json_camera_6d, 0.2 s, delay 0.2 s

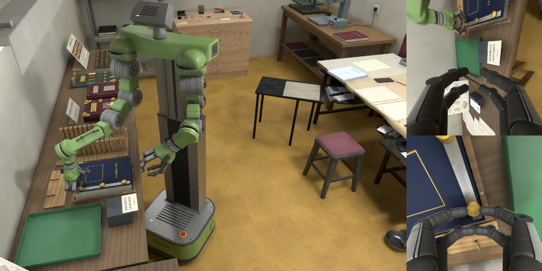R -632 267 1626, -4 81 58, -7 58 -81, 18, tips 18 -18 131, 18 16 132, -18 6 128, -18 -5 127. L -242 144 1397, -73 62 29, 66 53 53, 20, tips 18 18 147, 18 -18 146, -18 -18 146, -18 18 147. Base. Camera 1208, -1 -81 -58
{"right": {"position": [-0.632, 0.267, 1.626], "rotation": [0.997, 0.074, -0.035, -0.072, 0.581, -0.811], "gripper": 0.018, "thumb": [0.018, -0.018, 0.131], "index": [0.018, 0.016, 0.132], "middle": [-0.018, 0.006, 0.128], "ring": [-0.018, -0.005, 0.127]}, "left": {"position": [-0.242, 0.144, 1.397], "rotation": [-0.180, -0.575, 0.798, 0.663, 0.528, 0.530], "gripper": 0.020, "thumb": [0.018, 0.018, 0.147], "index": [0.018, -0.018, 0.146], "middle": [-0.018, -0.018, 0.146], "ring": [-0.018, 0.018, 0.147]}, "base": [0.000, 0.000, 0.000]}

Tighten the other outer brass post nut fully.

{"right": {"position": [-0.624, 0.259, 1.640], "rotation": [0.534, 0.529, -0.660, -0.846, 0.316, -0.431], "gripper": 0.003, "thumb": [0.018, -0.008, 0.126], "index": [0.018, -0.003, 0.120], "middle": [-0.018, -0.003, 0.122], "ring": [-0.018, 0.004, 0.122]}, "left": {"position": [-0.243, 0.144, 1.397], "rotation": [-0.181, -0.575, 0.798, 0.664, 0.528, 0.530], "gripper": 0.020, "thumb": [0.018, 0.018, 0.147], "index": [0.018, -0.018, 0.147], "middle": [-0.018, -0.018, 0.147], "ring": [-0.018, 0.018, 0.147]}, "base": [0.000, 0.000, 0.000]}
